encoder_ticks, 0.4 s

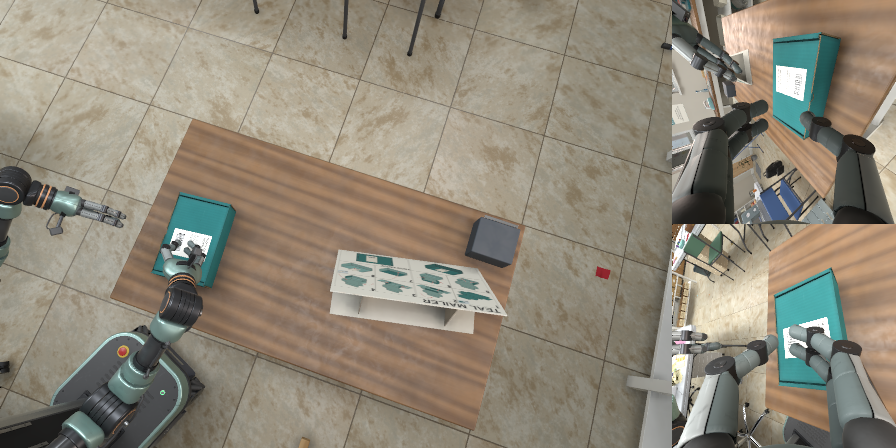R joints 42 -5 77 37 -91 88, 679 -48 211, 34 66 -67, 37 -75 -55, 11, tips 0 -15 145, 12 13 146, -12 14 146. L joints 29 11 97 55 -93 -45, 610 134 212, 37 -70 -62, -28 55 -79, 35, tips 0 26 146, 12 -25 147, -12 -25 146. Torso joints 710. Base. Camera 781 -491 1327, 18 17 -97, 67 -74 -1
2526,1994,2925,2466,1014,3047,11,0,-15,145,12,13,146,-12,14,146,2375,2172,3155,2674,994,1533,35,0,26,146,12,-25,147,-12,-25,146,710,0,0,2048

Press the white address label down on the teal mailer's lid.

2526,1988,2782,2462,1138,2966,0,0,-1,138,12,1,142,-12,2,142,2374,2172,3156,2674,995,1533,35,0,27,146,12,-25,147,-12,-25,146,710,0,0,2048
